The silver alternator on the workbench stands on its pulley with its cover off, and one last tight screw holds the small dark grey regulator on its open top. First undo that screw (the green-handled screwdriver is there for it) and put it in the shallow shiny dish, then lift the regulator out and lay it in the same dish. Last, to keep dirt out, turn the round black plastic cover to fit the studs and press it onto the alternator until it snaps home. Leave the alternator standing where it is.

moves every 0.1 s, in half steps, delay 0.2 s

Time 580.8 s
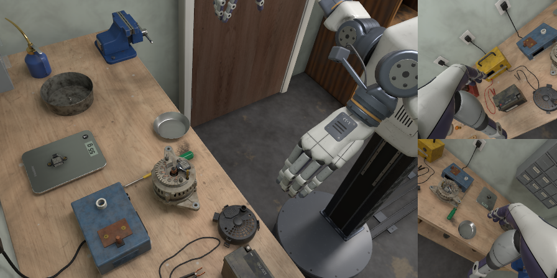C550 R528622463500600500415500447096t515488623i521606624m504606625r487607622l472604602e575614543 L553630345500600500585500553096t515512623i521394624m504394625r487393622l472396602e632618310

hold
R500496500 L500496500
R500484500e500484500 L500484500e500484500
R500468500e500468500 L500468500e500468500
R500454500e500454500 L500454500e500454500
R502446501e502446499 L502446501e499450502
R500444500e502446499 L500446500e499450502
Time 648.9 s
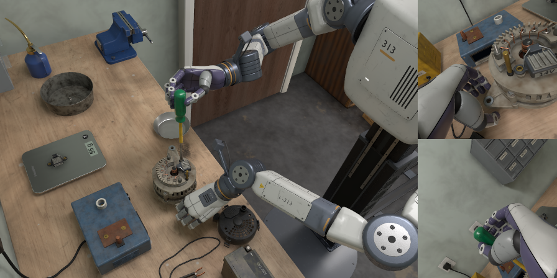C550 R492639396472504404404493528019t516533623i521568625m504567624r487565623l472564609e552670507 L501716369485596524585500552044t515483624i521424625m504424625r488424622l472421609e595654320

R487502501500450500500
R487502501500450500500
R488500499502450501500
R487500501502450501500
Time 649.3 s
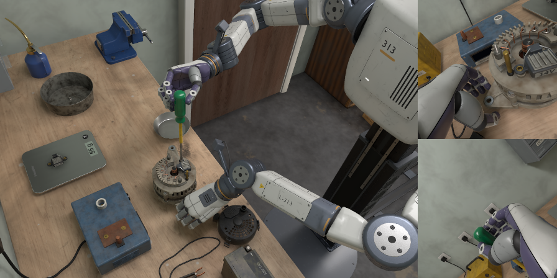C550 R492639395510503401401493489019t516533623i520568626m504567625r487565623l472564609e544647520 L501716369485596524585500552044t515483624i521424625m504424625r488424622l472421609e594654320

R485500500500450500500e452432485
R487500501500450500500e457466469
R490500497502450501500e460496458
R493500496502450501500e458504449
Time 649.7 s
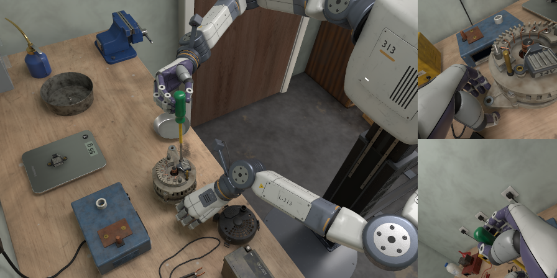C550 R491639395544503410410493456019t516533623i520568626m504567624r487565623l472564609e534633517 L501716369486596524585500552044t515483624i521424625m504424625r488424622l472421609e594654320

R494502492502448501500e455510438
R494500492502448501500e454514427
R494500492502450501500
R496500493500450500500
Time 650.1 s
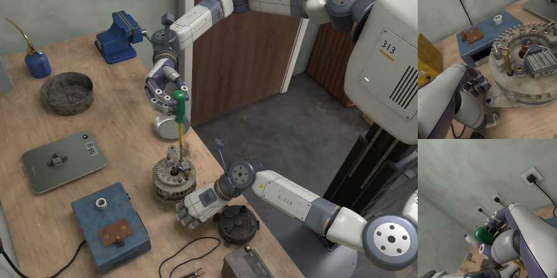C550 R491639395572504430431493428019t516533623i520568626m504567625r487565623l472564609e526635505 L501716369485596524585500552044t515483624i521424625m504424625r488424622l472421609e594654320

R498502491500450500500
R498500491500448500500
R498500491500448500500
R499500489500448500500
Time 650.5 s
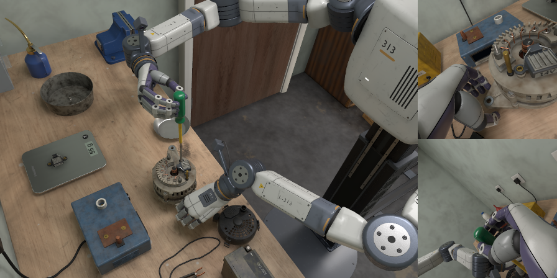C550 R490639395589504455455494411019t516533623i520568626m504567625r487565623l472564609e519637492 L501716369485596524585500552044t515483624i521424625m504424625r488424622l472421609e594653320

R499502489500450500500
R500500492500458500500
R502498494499470502500
R502492499499482502500
